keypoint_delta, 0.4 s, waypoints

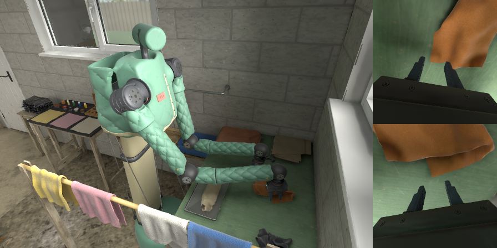R 462 1113 911, 6 100 -1, 100 -6 1, 46. L 411 1126 1112, -1 100 -4, -32 -4 -95, 46. Base. Camera 1974, -3 53 85, 100 6 0

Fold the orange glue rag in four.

R510524515498500500498501509 L500512500498500500501500499 B500500500
